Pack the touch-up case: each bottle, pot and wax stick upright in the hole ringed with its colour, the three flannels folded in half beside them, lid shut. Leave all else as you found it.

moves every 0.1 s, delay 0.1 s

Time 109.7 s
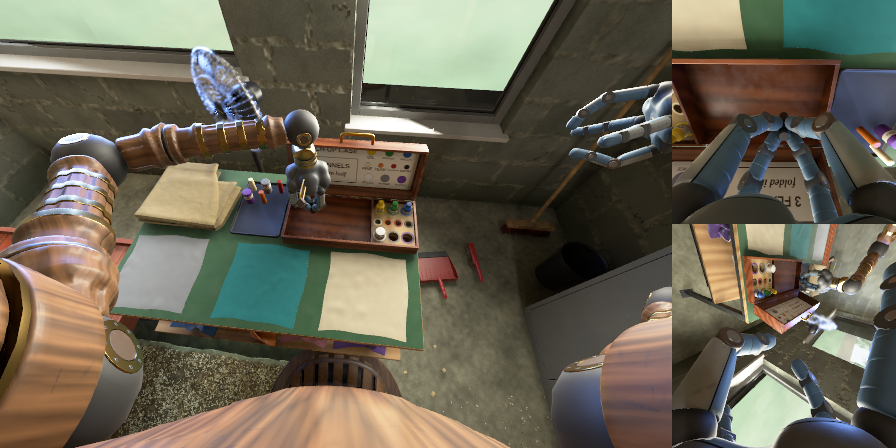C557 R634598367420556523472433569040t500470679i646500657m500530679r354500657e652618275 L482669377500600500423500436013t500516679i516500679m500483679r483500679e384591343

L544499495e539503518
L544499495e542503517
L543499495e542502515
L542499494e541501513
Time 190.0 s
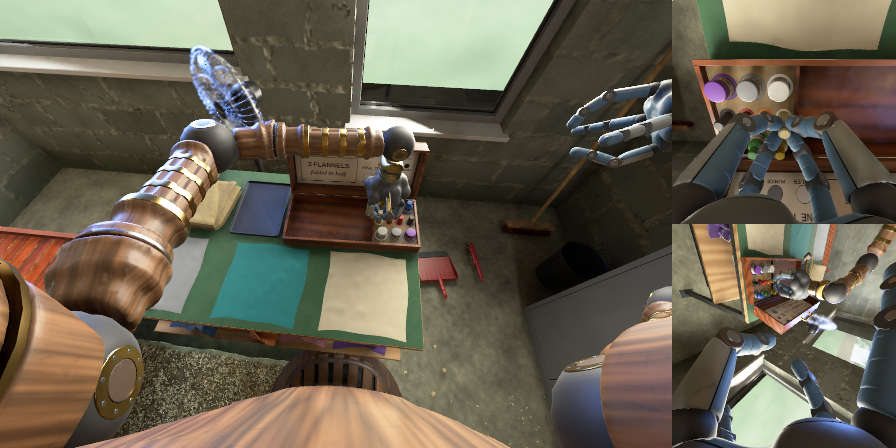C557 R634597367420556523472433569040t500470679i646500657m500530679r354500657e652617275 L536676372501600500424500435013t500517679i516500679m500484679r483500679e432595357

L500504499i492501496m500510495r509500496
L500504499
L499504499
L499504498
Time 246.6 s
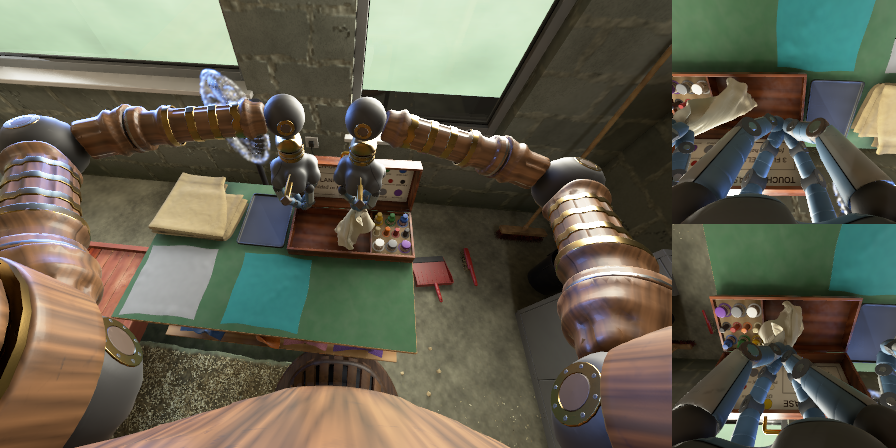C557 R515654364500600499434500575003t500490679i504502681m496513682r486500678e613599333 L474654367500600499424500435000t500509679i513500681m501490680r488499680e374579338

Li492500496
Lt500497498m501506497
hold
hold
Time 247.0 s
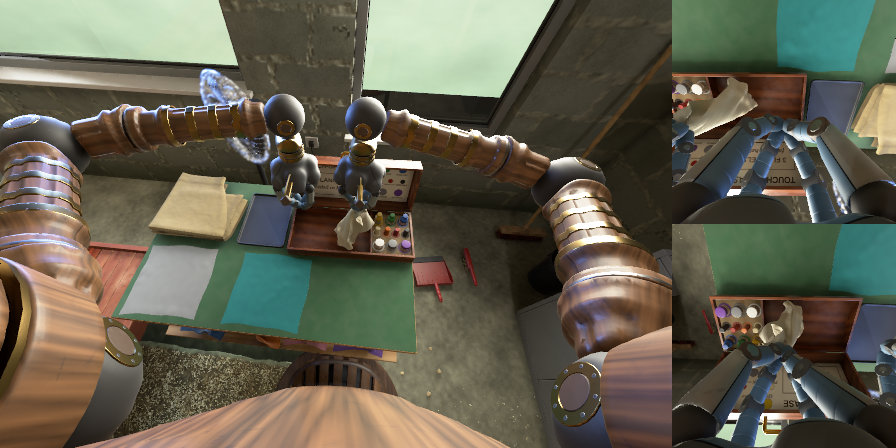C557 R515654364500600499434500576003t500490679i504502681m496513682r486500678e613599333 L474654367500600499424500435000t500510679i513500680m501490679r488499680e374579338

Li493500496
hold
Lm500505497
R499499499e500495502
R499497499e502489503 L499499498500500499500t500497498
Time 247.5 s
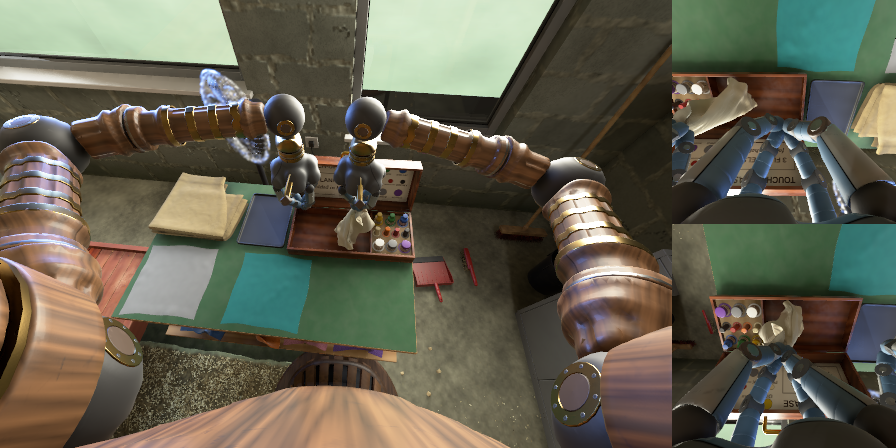C557 R515654364500600499434500576003t500490679i504502681m496513682r486500678e613599333 L474654367500600499424500435000t500510678i513500680m501490679r488499680e374579338

R499495499e502488503 L499499497500500498500r505499497
R499493499e501492502 L499500497500500498500t500500499i497500498m500501498r502500498
R499492498e500495502 L498500497500500497500t500505499i503500498m501495499r496500499
R499490499 L498500496500500497500t500507500i505500499m501493500r494500500
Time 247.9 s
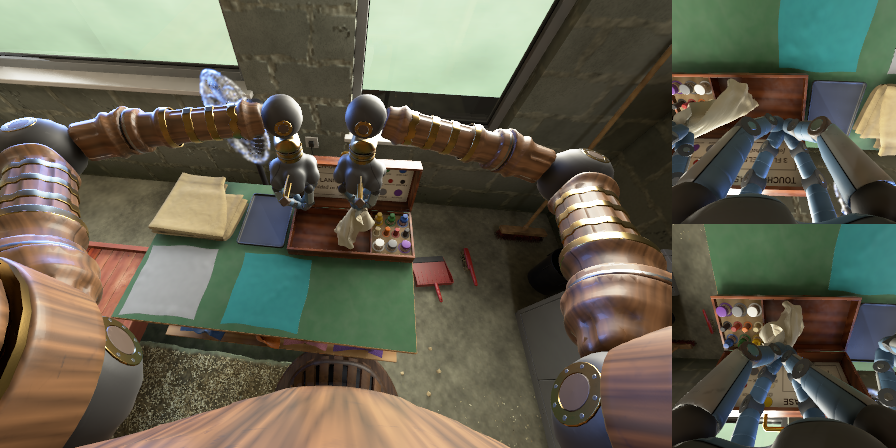C557 R515652364500600500434500576003t500490679i504502681m496513682r486500678e613594334 L474654366502600499424501435001t500510678i513500680m501489679r488499680e373580337

R499489499 L498500495500500497500t500508500i506500499m501493500r493499500
R499488499e501487503 L499500495500500497500t500504501i504500501m500496501r496500501
R500487499e503483503 L499500495500500497500t500503500i503500500m499497500r497500500
R500485499e501487503 L498501495500500497500t500500501i501500500m499499500r500501500
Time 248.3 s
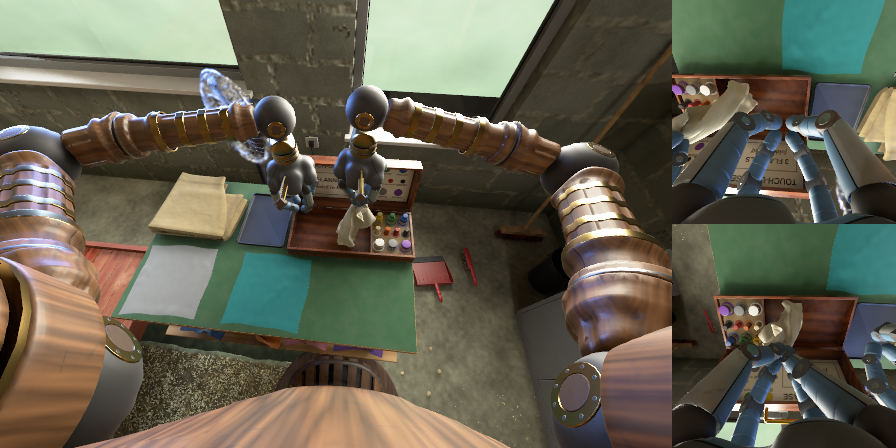C557 R515647364500600500434500575003t500490679i504502681m496513682r486500678e613590335 L474654365507600499424505435016t500518678i518500679m502483679r481499679e369582334

R499485498e501492502 L498501495500500497500t500502500i501500500m499498500r499500500
R499484498e499488503 L498501494500500496500t500501500r499500500
R499483499e502481503 L499501493500500496500t500502500i502500500m500497500r498500500
R499484499e501482503 L498502492500500496500m500498500
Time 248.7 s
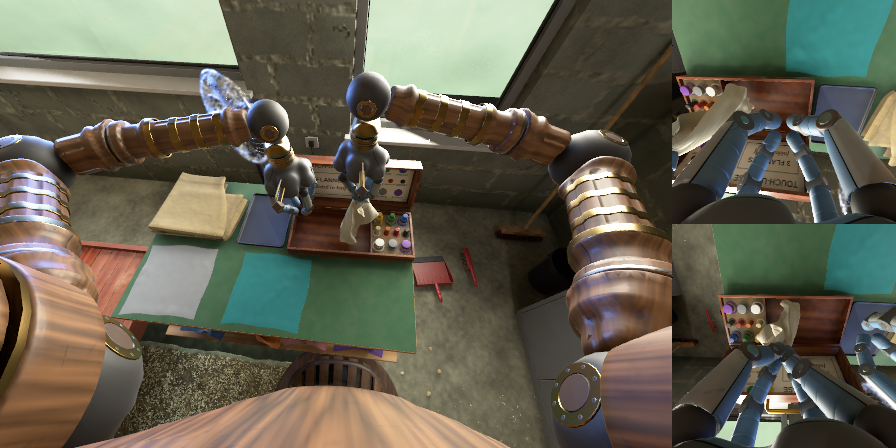C557 R515641364500600500434500576003t500490679i504502681m496513682r486500678e614585336 L474654363512599499425508435019t500520678i519500679m501481679r480499679e366584331

R500484498 L498502493500500496500t500503500i503500500m500497500r497501500
R500484498e502489501 L498502492499500496500t500502500
R501483497e503481501 L499502492499500496500t500503500i503500500m500497500r497500500
R502482494e504484500 L499502491500500496500r498500500
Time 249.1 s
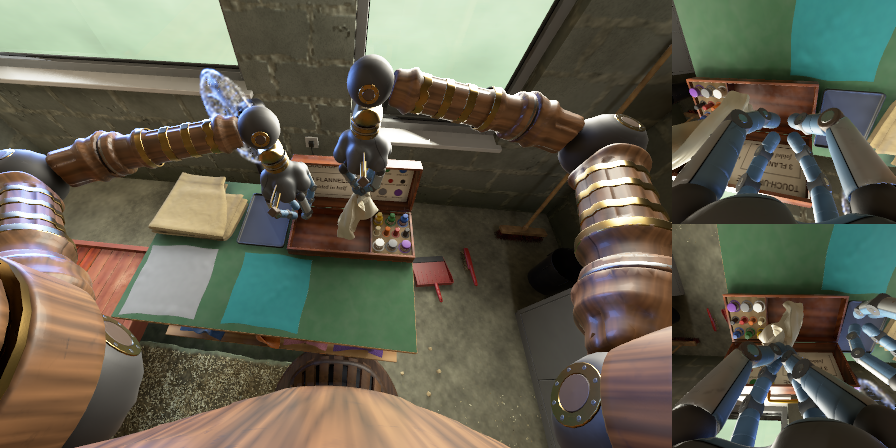C557 R515634364500600500434500575003t500490679i504502681m496513682r486500678e614578338 L473655360518598498425512435024t500522678i522500679m501478679r478500679e363588326

R503482489e504489499 L498502491500500496500t500503500i503500500m499496500r497500500
R504482485e505487498 L498502491500500496500
R505484484e507482497 L498503490500500496500t500504500i504500500m500496500r496500500
R506487483e510486495 L498503490500500496500
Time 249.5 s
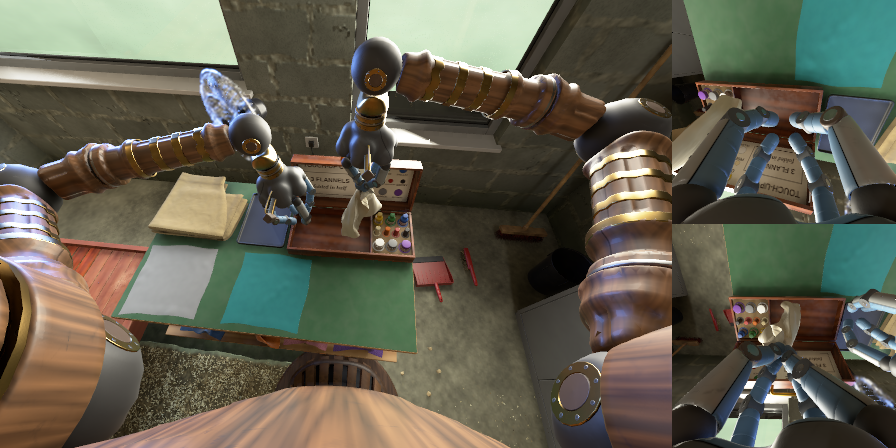C557 R517626360500600500434500576003t500490679i504502681m496513682r486500678e617571337 L473656356524597498426517435031t500525678i525500679m500475678r475500679e359592321

R506491483e509493495 L498503490499500496500t500504500i505500500m500496500r496500500
R506495483 L499503490499500495500r497500500
R506499484 L499505490499500495500t500504500i504500500m500496500r496500500
R506499484 L499503490500500494500
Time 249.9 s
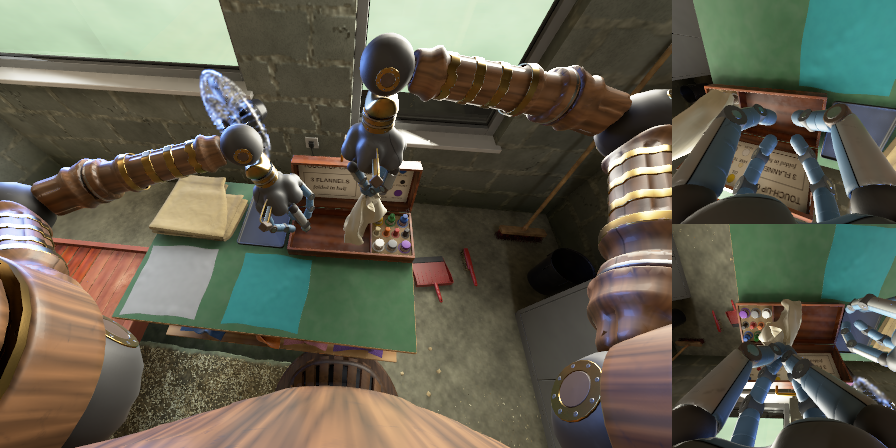C557 R520623353500600500434500576003t500490679i504502681m496513682r486500678e621567335 L473658352530595497427521435039t500529678i529500679m500471678r471500679e355596315

R505500483 L501504489500500493500t500504500i504500500m500496500r496500500
R505499483 L502505488500500493500
R506499484 L504506488499500493500t500503500i504500500m500496500r496500500
R506500484 L505506489499500494500
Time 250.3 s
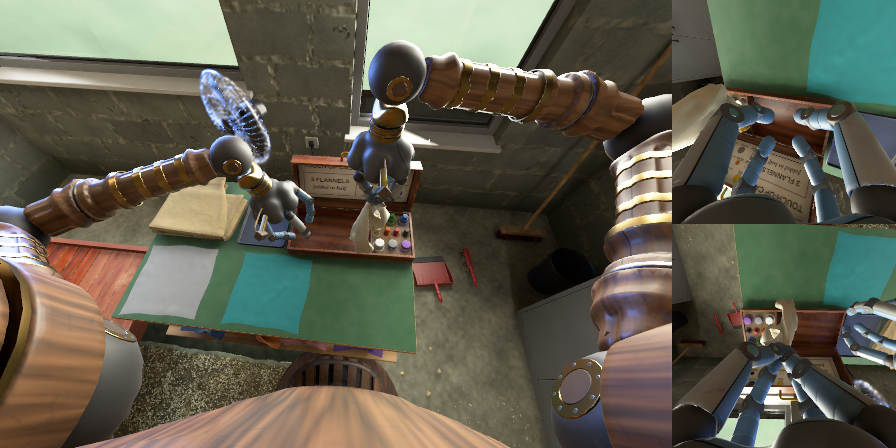C557 R522622346500600500434500575003t500490679i504502681m496513682r486500678e624567333 L474660348539592497430528435047t500533678i533500679m500467678r467500679e352603306

R506500484 L506505488500500494500t500503500i504500500m500496500r496500500
R506499485 L507506487500500494500
R505499485 L507506487499500494500t500503500i503500500m500497500r497500500
R505500486 L507506488499500494500
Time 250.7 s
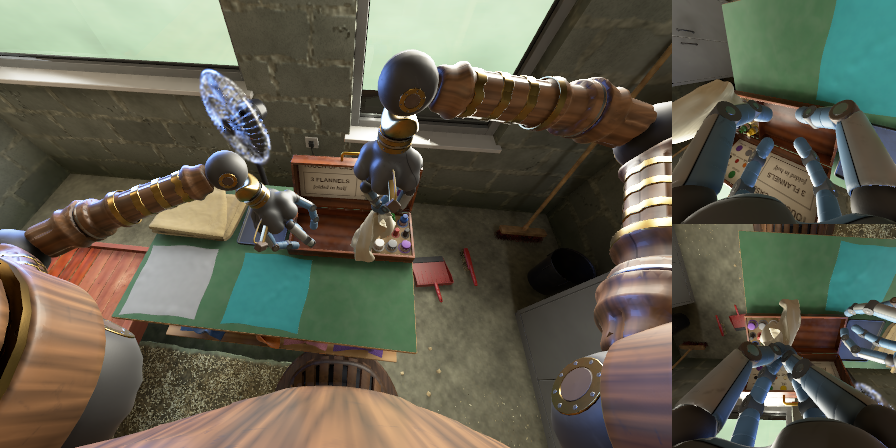C557 R525622339500600500434500575003t500490679i504502681m496513682r486500678e627568331 L477663343548588497433534434053t500536678i537500679m500463678r463500679e350610299

R504500487 L507506489500500494500t500503500i503500500m500497500r497500500
R504499488e506497496 L507506489500500495500
R504499489 L506506489500500495500t500503500i503500500m500497500r497500500
R503499491 L506505489500500495500
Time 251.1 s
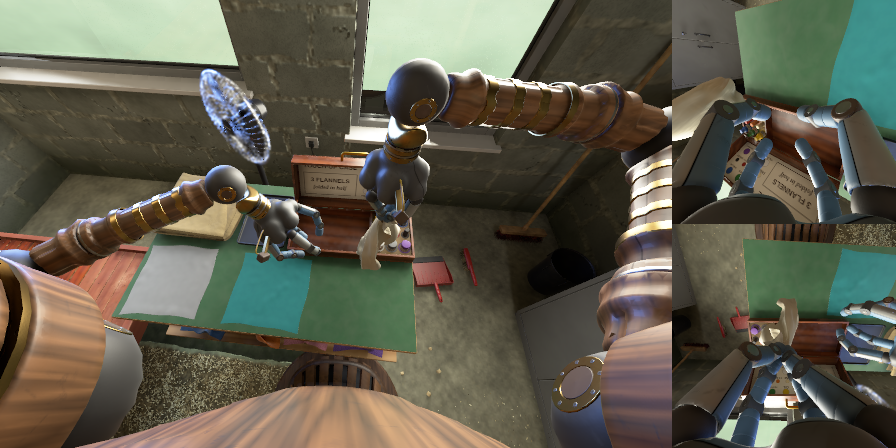C557 R527622334500600500434500576003t500490679i504502681m496513682r486500678e630568329 L481665338555583496436539434059t500539678i540500679m500460678r461500679e350616292

R502500492 L506505490499500496500t500502500i502500500m500498500r498500500
R501500494 L505505491499500497500
R501500496 L504504493500500497500
hold
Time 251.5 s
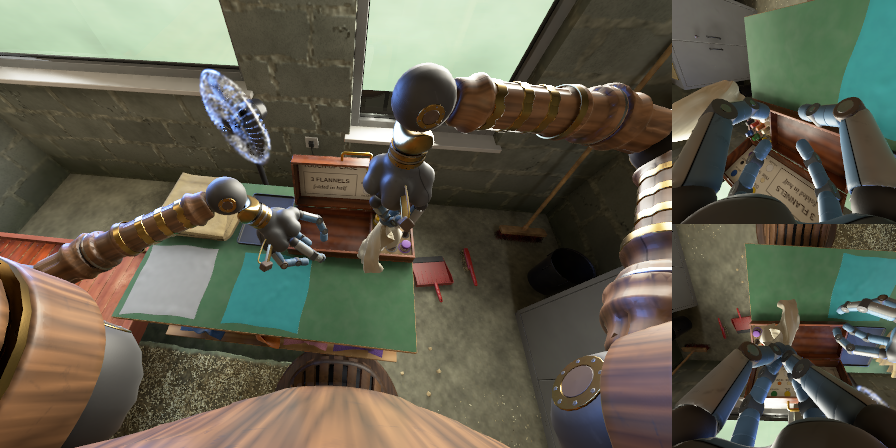C557 R529622331500600500434500575003t500490679i504502681m496513682r486500678e631567328 L484668334560580495439543434064t500542678i542500679m500458678r458500679e351620287

hold
R499499499
hold
hold
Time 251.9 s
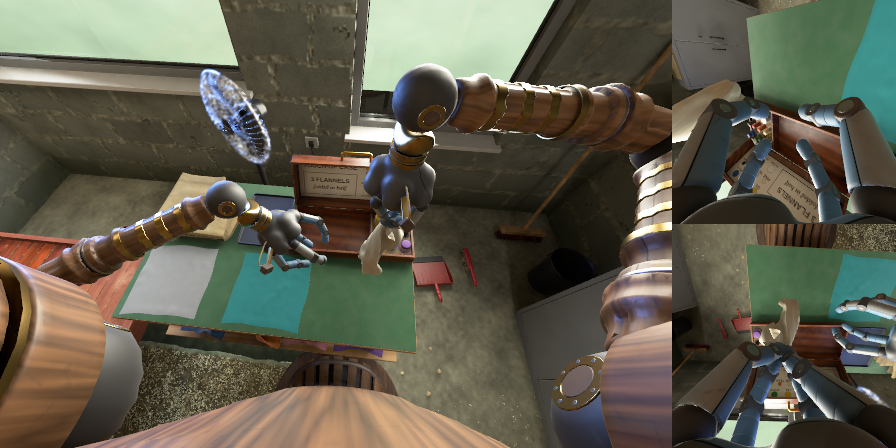C557 R529622331500600499434500575003t500490679i504502681m496513682r486500678e631568328 L484668334562579495439544434064t500542678i542500679m500458679r458500679e351621285

hold
hold
hold
hold
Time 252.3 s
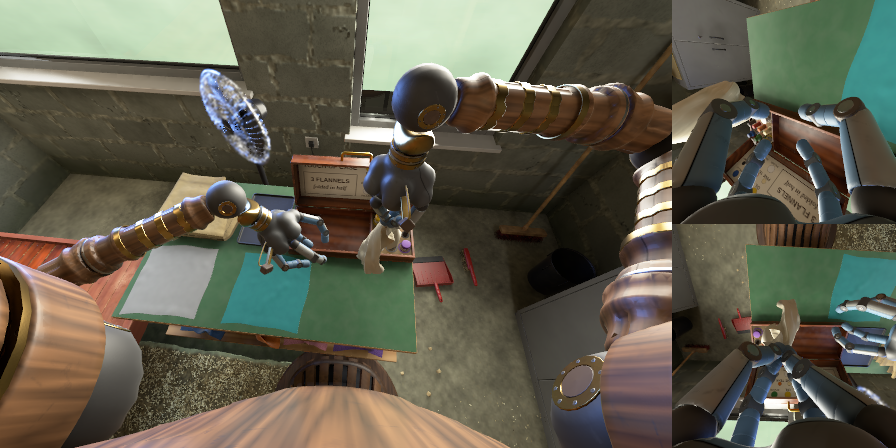C557 R529622331500600499434500576003t500490679i504502681m496513682r486500678e631567328 L484668334562579495439544434064t500542678i542500679m500458679r458500679e351621285

hold
hold
hold
hold
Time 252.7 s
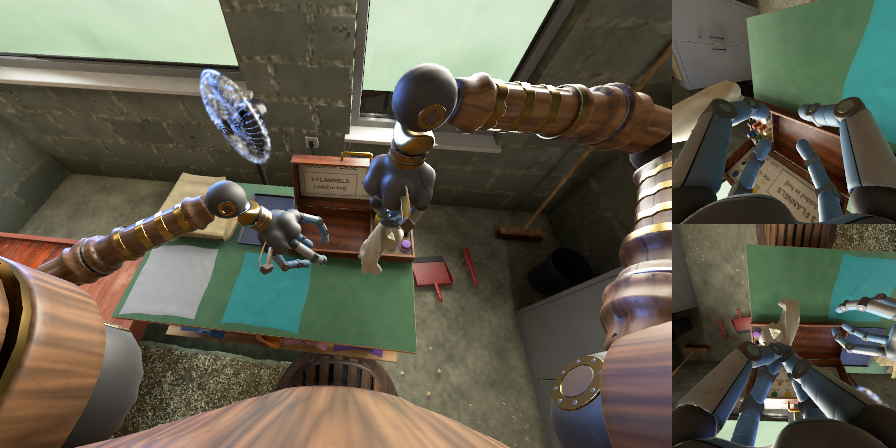C557 R529622331500600499434500576003t500490679i504502681m496513682r486500678e631567328 L484668334562579495439544434064t500542678i542500679m500458679r458500679e351621285

hold
hold
hold
hold
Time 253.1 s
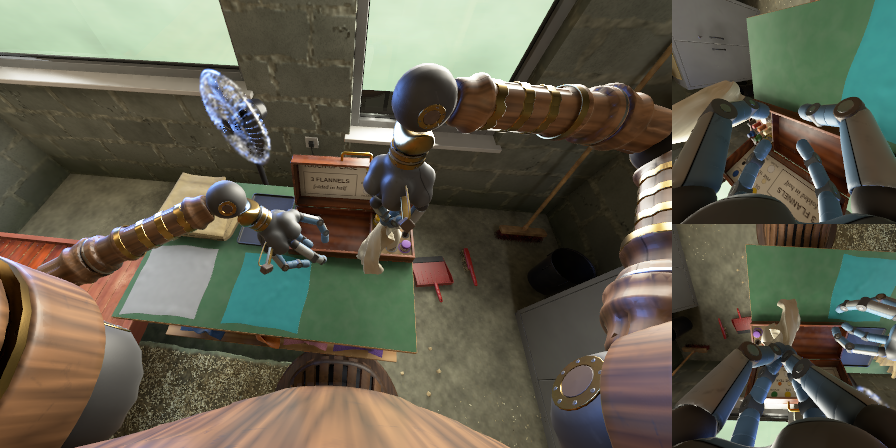C557 R529622331500600499434500576003t500490679i504502681m496513682r486500678e631567328 L484668334562579495439544434064t500542678i542500679m500458679r458500679e351621285

hold
hold
hold
hold
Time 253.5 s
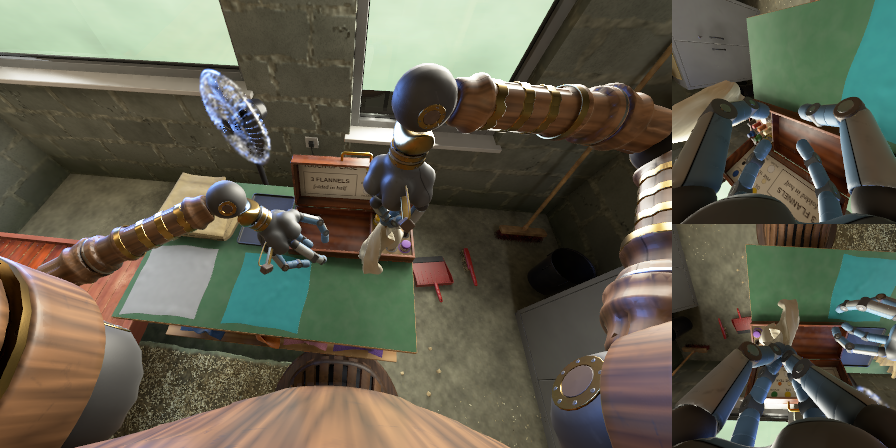C557 R529622331500600499434500576003t500490679i504502681m496513682r486500678e631567328 L484668334562579495439544434064t500542678i542500679m500458679r458500679e351621285

hold
hold
hold
hold
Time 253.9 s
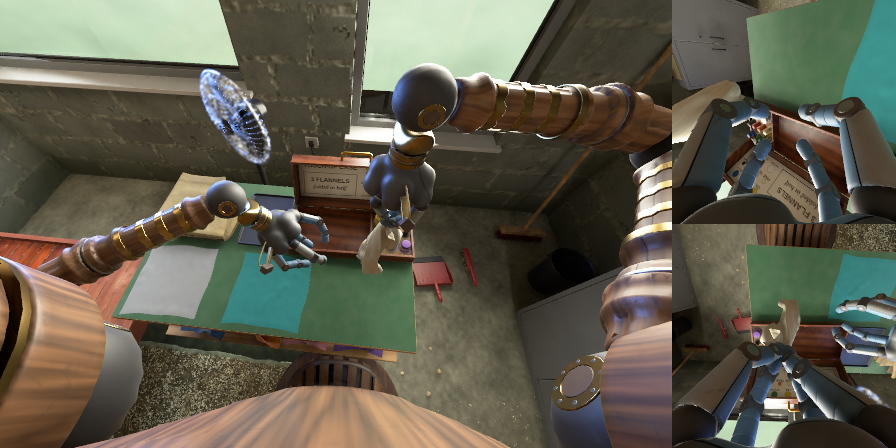C557 R529622331500600499434500576003t500490679i504502681m496513682r486500678e631567328 L484668334562579495439544434064t500542678i542500679m500458679r458500679e351621285

hold
hold
hold
hold
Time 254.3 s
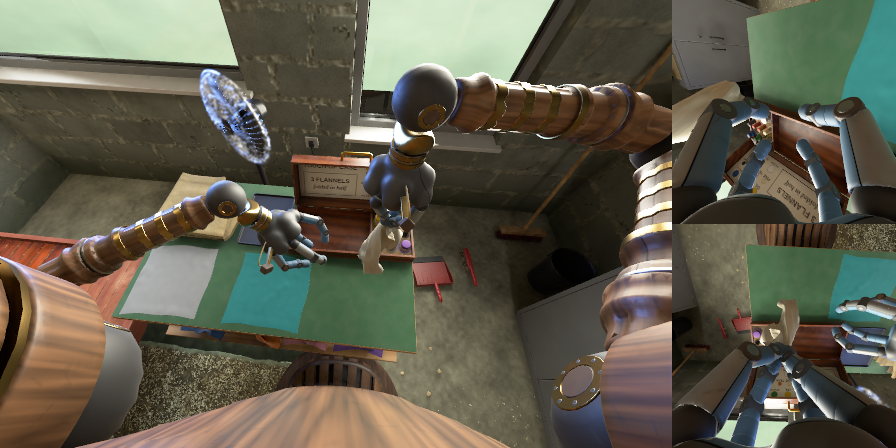C557 R529622331500600499434500576003t500490679i504502681m496513682r486500678e631567328 L484668334562579495439544434064t500542678i542500679m500458679r458500679e351621285

hold
hold
hold
hold
hold
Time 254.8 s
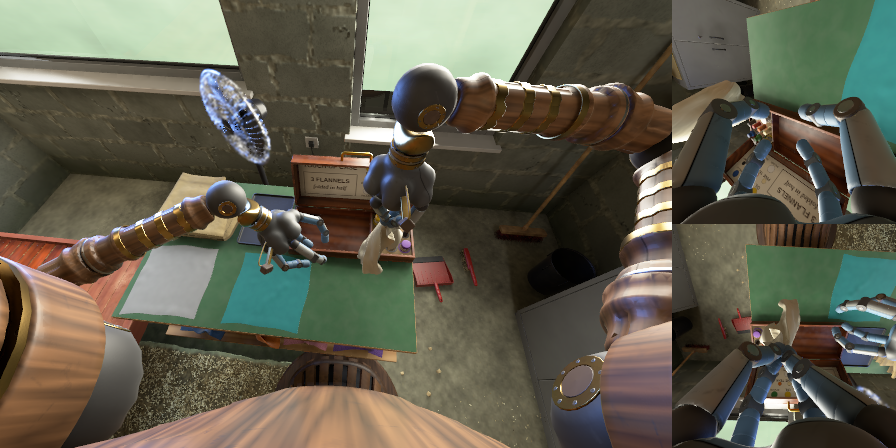C557 R529622331500600499434500576003t500490679i504502681m496513682r486500678e631567328 L484668334562579495439544434064t500542678i542500679m500458679r458500679e351621285

hold
hold
hold
hold
hold
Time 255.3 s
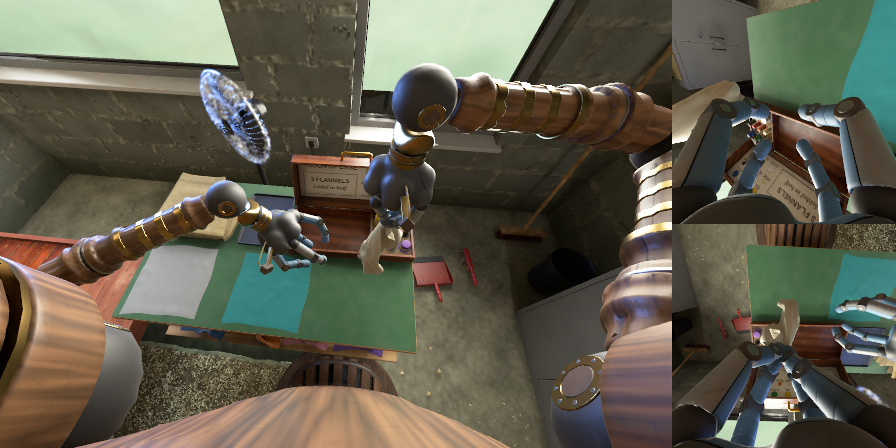C557 R529622331500600499434500576003t500490679i504502681m496513682r486500678e631567328 L484668334562579495439544434064t500542678i542500679m500458679r458500679e351621285

hold
R499500499500502500500
R499500499500504500500
R499499499500506500500
R499499499500507500500
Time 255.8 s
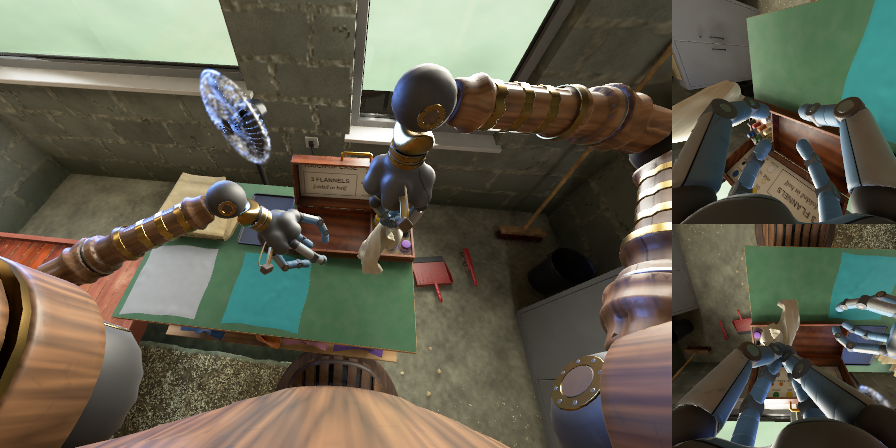C557 R529622331500600499437501577003t500490679i504502681m496513682r486500678e631568328 L484668334562579495439544434064t500542678i542500679m500458679r458500679e351621285

R499499500500508500500
R499500500500510500500
R498500500500511500500
R498499500500512500500
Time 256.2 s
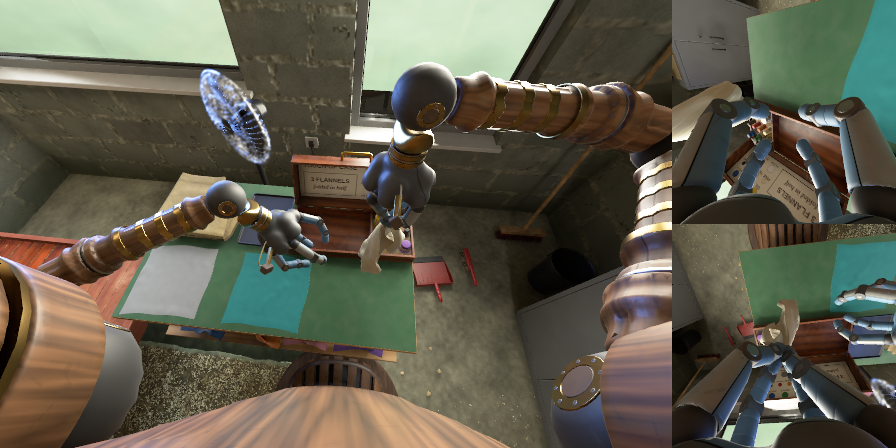C557 R529622331500600499447501585003t500490679i504502681m496513682r486500678e631567328 L484668334562579495439544434064t500542678i542500679m500458679r458500679e351621285

R498499500501513500500
R498500500501514500500
R498500500500515500500
R498499500500516500500e498496501
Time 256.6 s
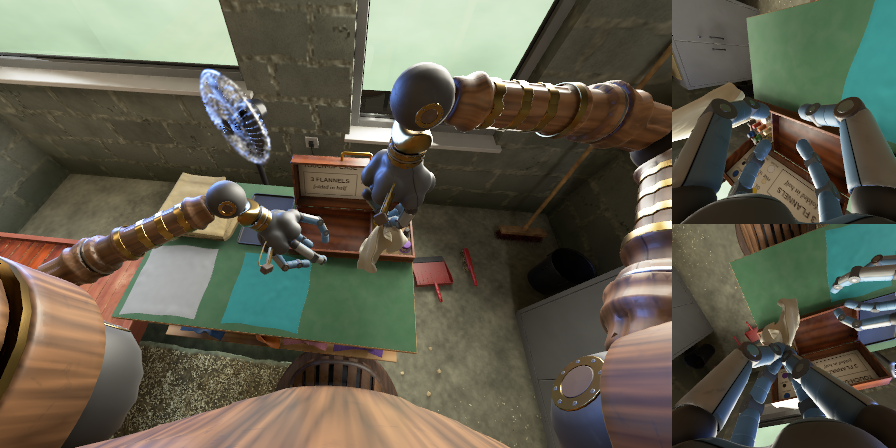C557 R528622332500600500465500594003t500490679i504502681m496513682r486500678e631567328 L484668334562579495439544434064t500542678i542500679m500458679r458500679e351621285

R498499500500516500500 Le499497504
R498499501500516500500
R498499501500517500500
R498500500500518500500
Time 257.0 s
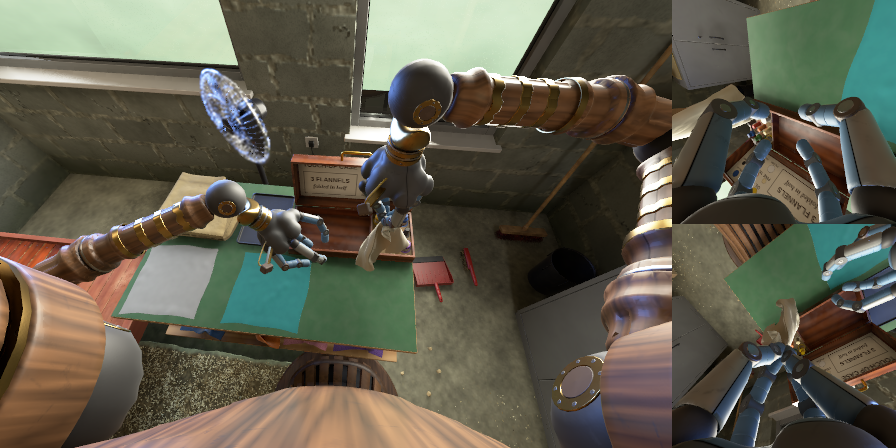C557 R527622333500600499490500599003t500490679i504502681m496513682r486500678e630564328 L484668334562579495439544434064t500542678i542500679m500458679r458500679e350620286

R498500500500518500500
R498500501500518500500
R498499501500518500500e497495501
R498499500500518500500
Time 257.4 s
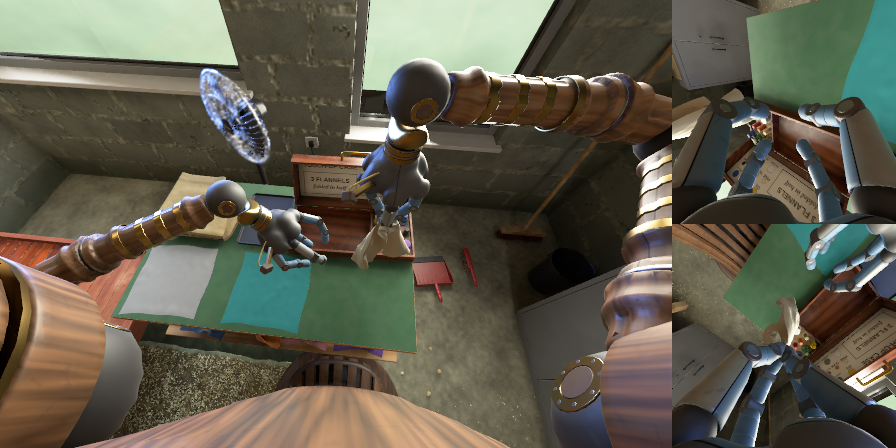C557 R527622333500600499518501598003t500490679i503502681m496513682r487500678e630564329 L484668334562579495439544434064t500542678i542500679m500458679r458500679e350620286

R498500500500518500500
R498500501500518500500
R498499501500517500500t500525483i461497472r528501479
R498500500500517500500e499494500
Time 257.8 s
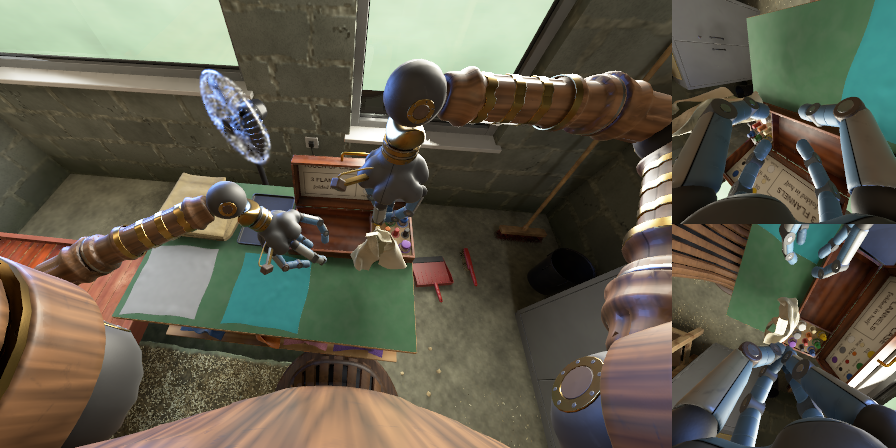C557 R526622334500600499545501589001t500491679i503503681m492511681r490499676e629563329 L484668334562579495439544434064t500542678i542500679m500458679r458500679e350621286

R498500500501517499500
R498499500501516499500i465497471
R497499500500515500500i467497469
R498500500500514500500t500525483m508461470
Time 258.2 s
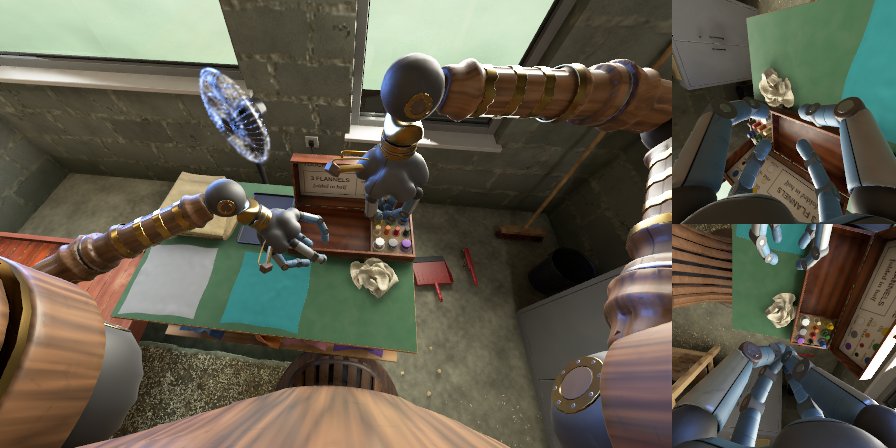C557 R525621335500600500566500575001t500490679i503503681m492511681r490499676e628559330 L484667334562579495439544434064t500542678i542500679m500458679r458500679e350620286

R499499500500513500500t500519487i474498477m508468477r521502485
R498499500500512500500t500513492i482498486m508477485r512503492
R498500500500511500500t500506496i491497494m508487492r503503498
R498500500500510500500t500502498i497497497m509492495r498503500
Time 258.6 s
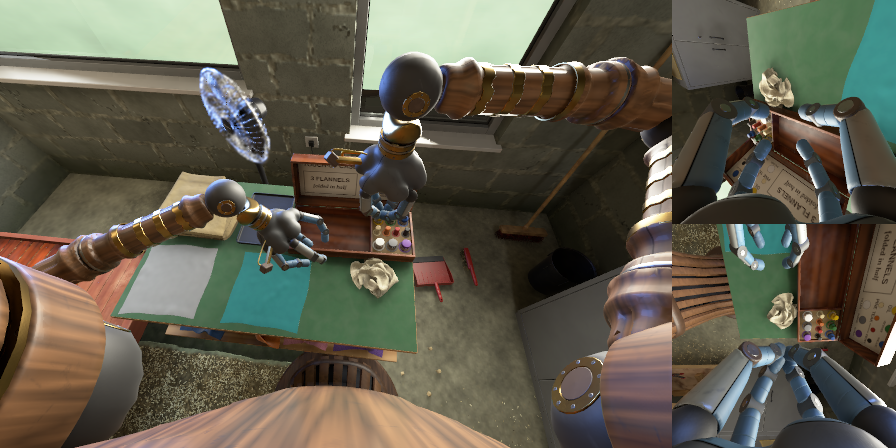C557 R525621335500600499580500559001t500491679i505504679m493511681r490499676e628558330 L484667334562579495439544434064t500542678i542500679m500458679r458500679e350620286

R499499500500509500500t500502498i497496497m509492495r498503500
R499499499500508500500
R499500499500506500500r500503500
R499500499501504500500m505493496r500502500
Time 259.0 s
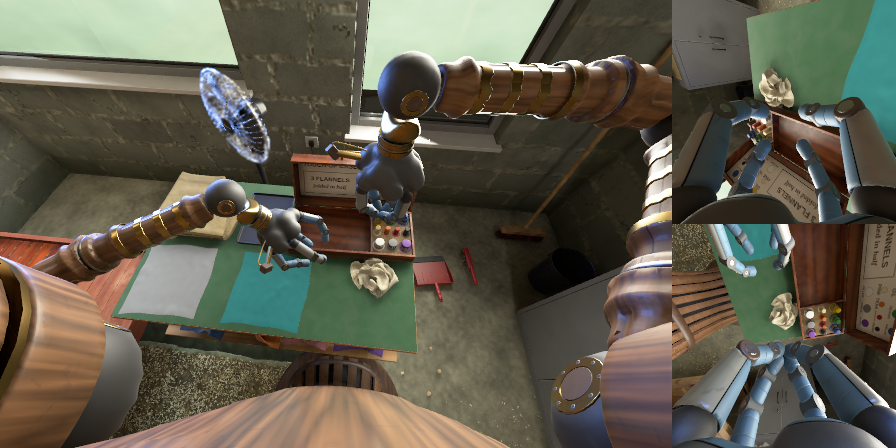C557 R524621336500600499588500547003t500489679i509503679m497512681r487500676e627558330 L484667334562579495439544434064t500542678i542500679m500458679r458500679e350620286

Rt500499500i499498500m504498499r494502503
R500499499500501500500t500502500r497502503
Rr498502502
Ri498498498r502500500
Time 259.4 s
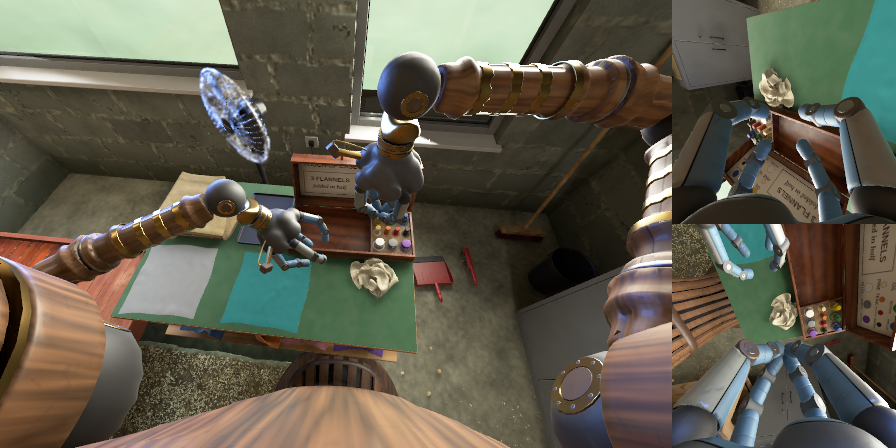C557 R524621336500600500590500544005t500488679i510501680m498512681r483501679e627557330 L484667334562579495439544434064t500542678i542500679m500458679r458500679e350620286

Rt500503499r504500500
Rt500503499r504499500
Rm502500499r505500500
Rr506500499
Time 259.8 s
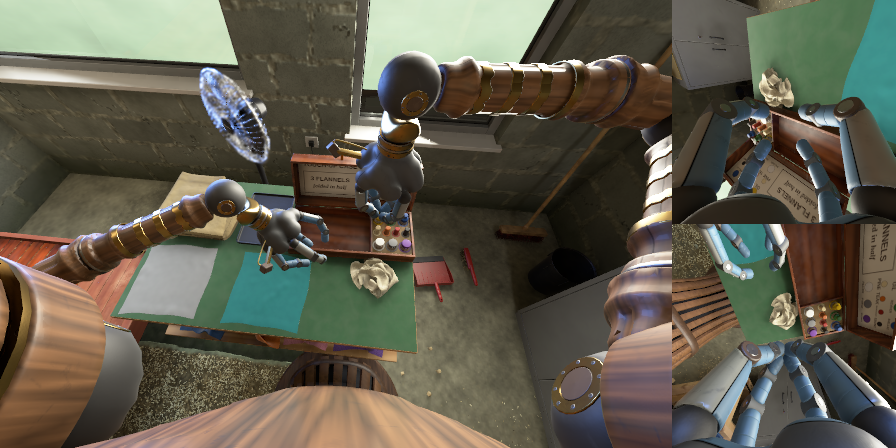C557 R524621336500600499590500543004t500489680i511501680m499512681r485501680e628557330 L484667334562579495439544434064t500542678i542500679m500458679r458500679e350620286

Rr506500499
Rt500500498i500498498m502499498r503500498
R498500499500499500500t500503497i496498496m501495496r506500496 L499500499
R495501498501497500500 L494500498500500501500
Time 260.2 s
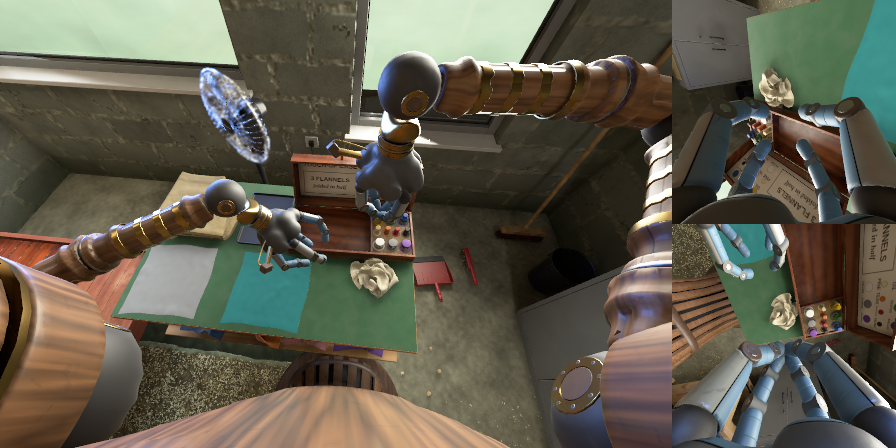C557 R524621336500600499590500543005t500489680i511501680m500514680r488501680e628557330 L484667334562579495439544434064t500542678i542500679m500458679r458500679e350620286

R492503496501495501500m501495497 L489500497t500501500i501500500m500499500r499500500
R490504495501493501500t500501499i498499499m501497499r503500498 L487500497500500501500
R489504496502492501500t500497500i503499500m501502500r499500499 L485500497500501502500
R488505496502491501500t500495500i505499500m501505500r496500500 L483500497500501502500r499500500
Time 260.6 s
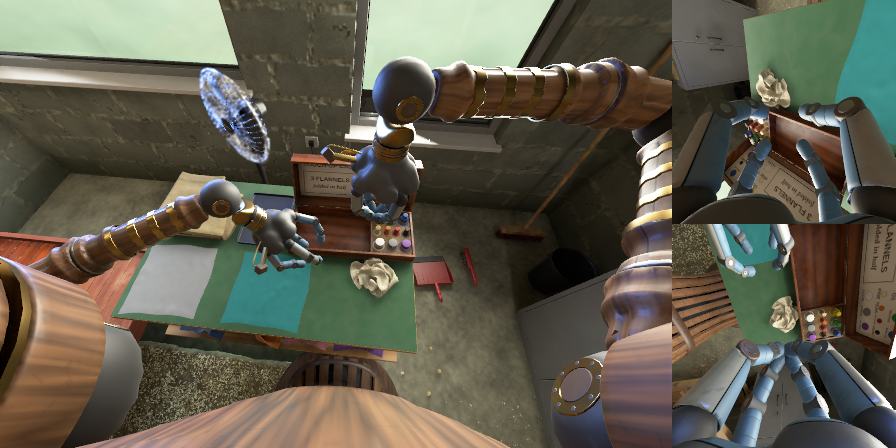C557 R521622335499600500587501550004t500489679i511501678m500513679r489501679e625559332 L480667333561579495439543434066t500543678i543500679m500457679r458500679e348618284

R487507495501490501500t500495500i505499500m501505500 L483500496500500502500t500501500i501500500m500499500r499500500
R486508495502489501500t500495500i505500500m500505500r495500500 L482501496501500502500
R485509494502489502500t500496500i505500500m500504500r495500500 L481502496501501503500t500502500i502500500m500498500r498500500
R484510494502488502500t500497500i504500501m499503500e489505507 L480503496500501503500m500499500r499500500
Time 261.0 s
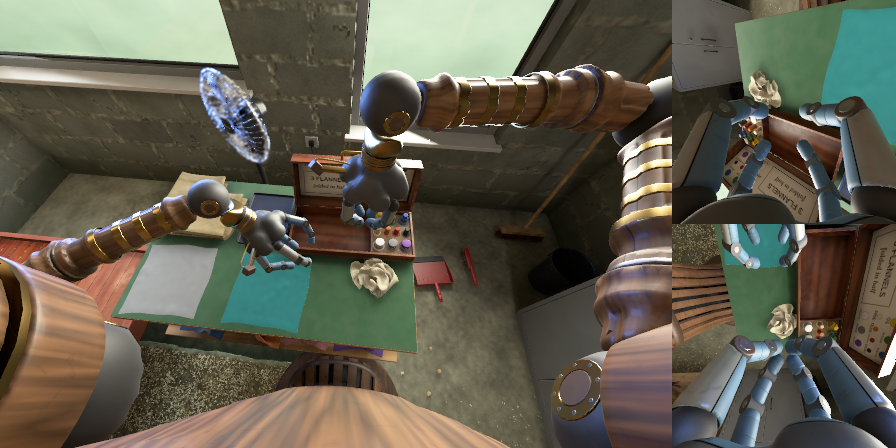C557 R516625334498600503578500563015t500483679i517500678m501518679r485501679e621561335 L473667332558581495437541434067t500544678i544500679m500456679r457500679e344614279

R484511495503487502500t500497500i504500501m499504500r495500500 L479503497500500503500m500499500r498500500
R483512494503487502500t500497500i503500500 L479504497500500503500
R483514493502486502500t500497500i503500500m500503500r496500500 L479505495500501503500t500501500i501500500m500498500
R482514494503485502500t500496500i504500500m500504500r495500500 L479505496500501504500
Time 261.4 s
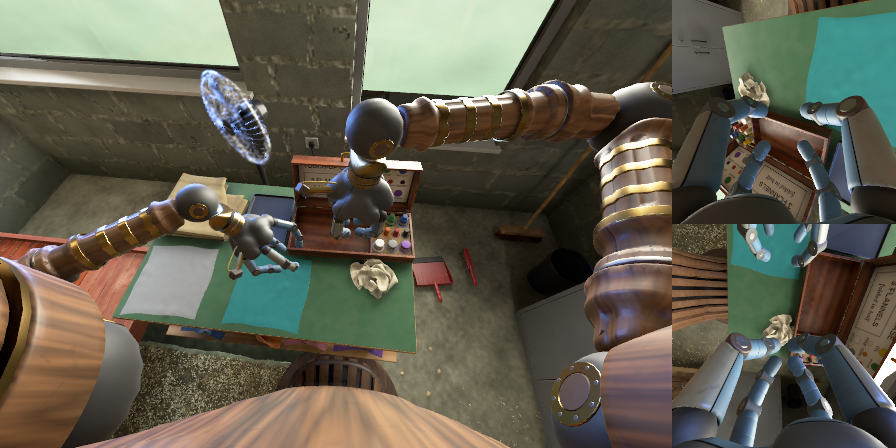C557 R509632332494600505564500577023t500479679i521500679m500522679r480501678e616566338 L464671331554584495435539435070t500545678i545500679m500455679r455500679e341611273

R483516494503485502500 L479506496500501504500t500502500i502500500r499500500
R482517494503485502500t500495500i505500500m500504500r495499500 L480507496500500503500
R483518494503485502500t500497500i503500500e488510505 L480507496501500503500m500499501r498500500
R483520494503484502500t500495500i506500500m500505500r494499500e489509505 L480508496501501504500m500499501
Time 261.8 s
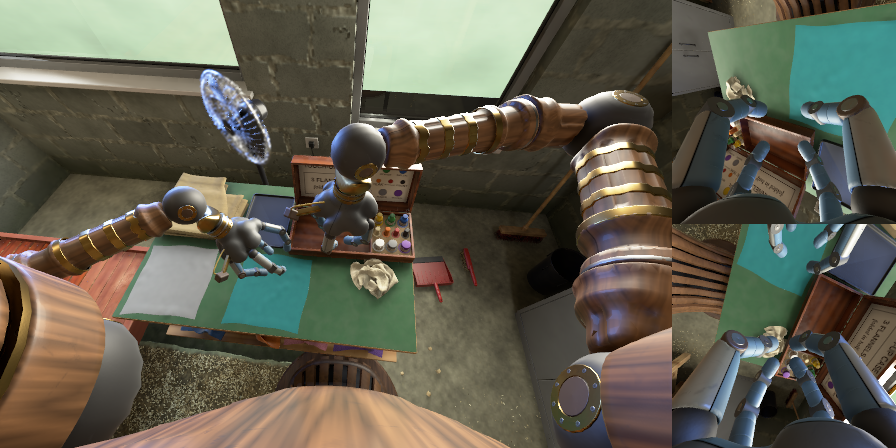C557 R500639330490599508545498589031t500475679i525500679m500525679r475501678e610571341 L454674329550586495432536435073t500547678i546500679m500454679r454500679e338607267

R483521494503484502500t500497500i503500500m500503500r497500500 L481508496500501504500t500501501i502500500m500498500r498500500
R482521494503484503500t500494500i507500500m500507500r494500500 L483509496500500504500
R483522494503483503500t500497500i503500500m500503500r497500500 L483510496500501504500t500502501r498500500
R484524494503483502500t500493500i507500500m500507500r493500500 L484511496500501504500t500501500m500499500
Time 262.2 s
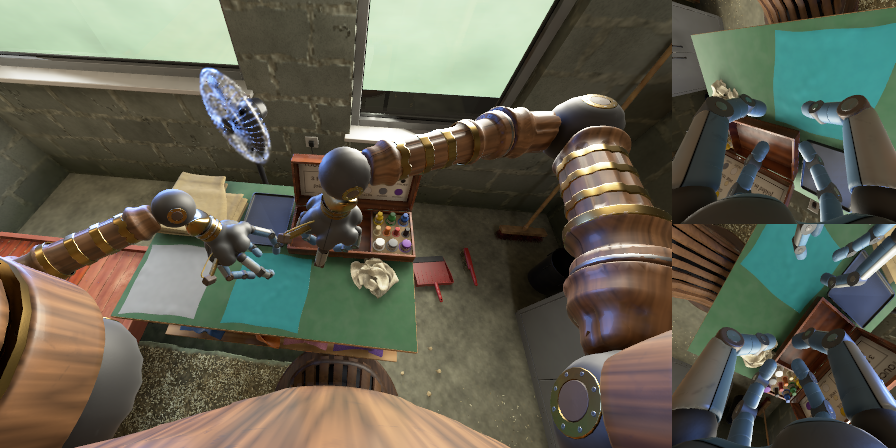C557 R492647328485598509521494598040t500470679i530500678m500530679r470500678e604575344 L446676328545589495430532436076t500548679i548500679m500452679r452500679e336603263

R484524494503484502500t500497500i503500500m500503500r496500500e489509503 L485511497501500504500t500502500i501500500m500498500
R484524495503484503500t500493500i507500500m500508500r493500500 L486511497501500504500
R484524495503483503500t500497500i503500500m500504500r497500500 L487511496500501504500i502500500m500498500r499500500
R485525495503483502500t500493500i508500500m500508500r493500500 L489511496500501504500t500501500
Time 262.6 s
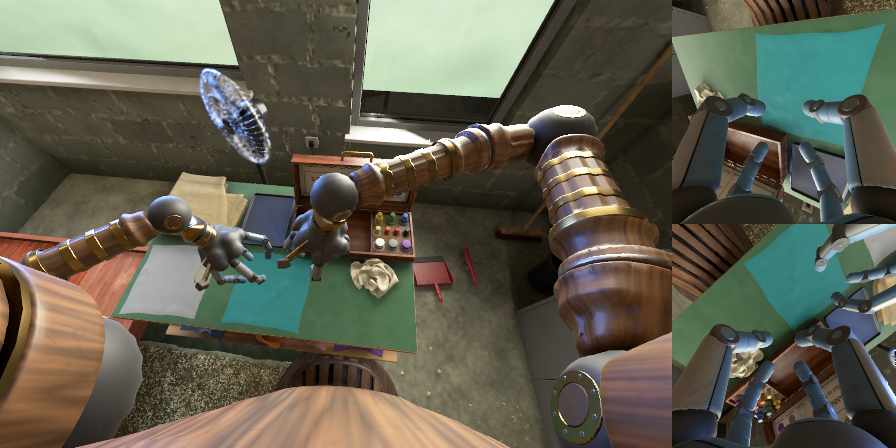C557 R485659326480598509496490599052t500464679i536500678m500536679r464500678e599580345 L438682327540591496428529437079t500550679i549500679m500451679r451500679e335602260

R485525495503484502500t500497500i504500500m500503500r496500500 L491511497501501504500t500502500i502500500m500498500r498500500
R486526494503484503500t500493500i508500500m500507500r492500500e491509501 L492512497501501504500m500499500
R487526494503484503500t500497500i503500500m500503500r496500500 L493512497500500504500m500499500
R487525495503485502500t500494500i507500500m500507500r493500500 L494511497500500504500i501500500m500499500r499500500
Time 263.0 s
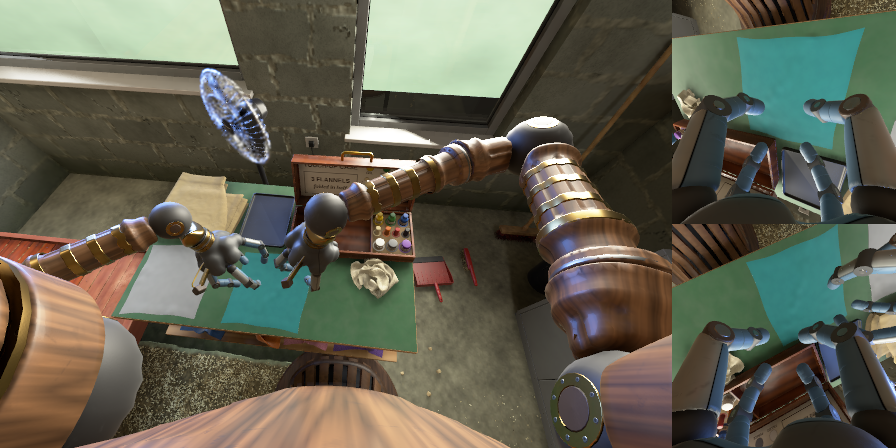C557 R477671324475597507471485594065t500457679i542500678m500542679r458500678e594586346 L434688326535594496425525439083t500551679i551500679m500449679r449500679e335601259

R488524496503485502500t500497500i503500500m500504500r497500500 L495511497500501503500
R489524496503486502500t500494500i507500500m500507500r494500500 L496511498
R489524495502487502500t500497500i503500500m500503500r497500500e489507501 L497512498
R489523496501491501500t500496500i504500500m500504500r496500500 L497514497
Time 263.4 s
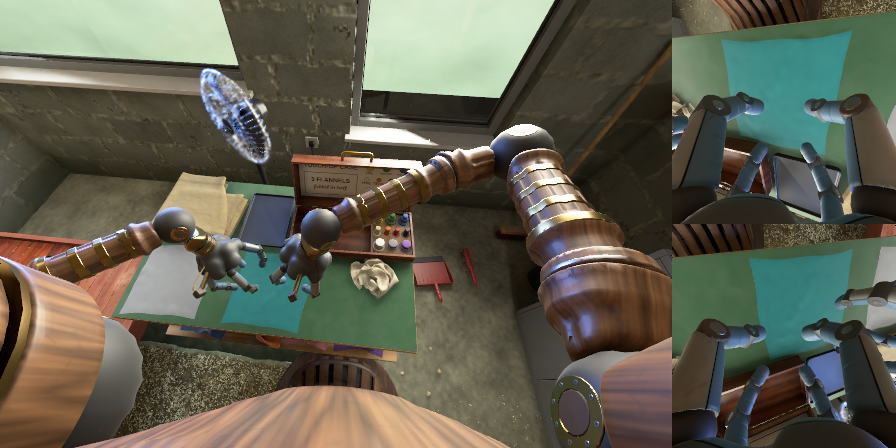C557 R472682322471596505450481584077t500452679i548500679m500548679r452500678e589591346 L431693325531595495424522439084t500552679i552500679m500448679r448500679e335602259

R490523496501495501500 L497514498
R491524496 L498514498
R492523497e490516497 L499515498
R493523497e489515497 L499514498
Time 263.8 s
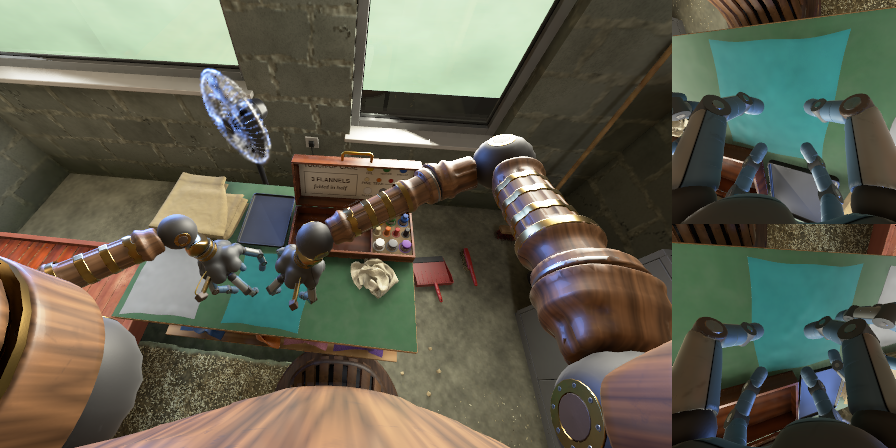C557 R467693321470595503442479579084t500448679i552500679m500552679r448500678e584596346 L430700325531595495424522439084t500552679i552500679m500448679r448500679e336605258

R493523497e491514497 L499513498
R494521497 L500512498
R495518497 L500511499
R496516498 L500510499
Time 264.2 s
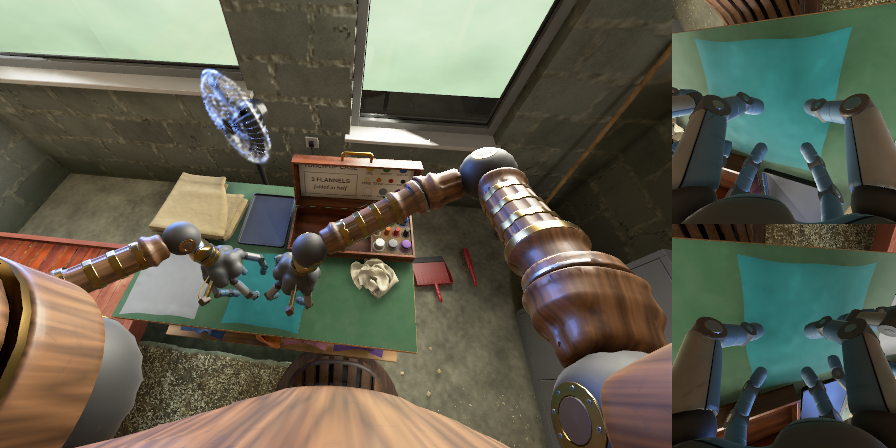C557 R463704320469595503443479579085t500448679i552500679m500552679r448500678e579603344 L429706324531595495424522439084t500552679i552500679m500448679r448500679e338608257

R497514498 L501508499
R499508498 L501504499
hold
hold
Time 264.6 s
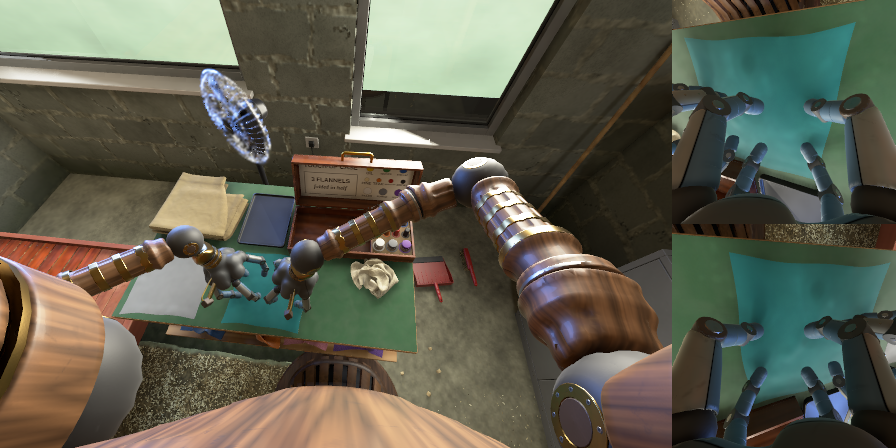C557 R461710319469595503443479579085t500448679i552500679m500552679r448500678e577608343 L429710324531595495424522439084t500552679i552500679m500448679r448500679e338609257

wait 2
L502499499
R502499499
L502499499
hold
